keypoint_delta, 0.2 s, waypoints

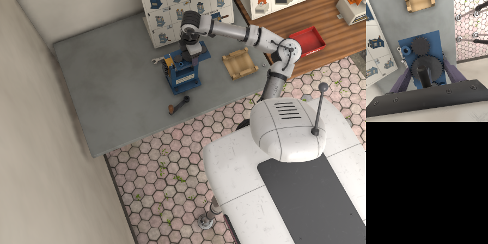R 17 1341 773, 0 100 0, 39 0 -92, 80. Base. Camera 1587, -1 94 34, 100 1 0

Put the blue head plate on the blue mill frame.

R498496501504500491496500510 B500500500
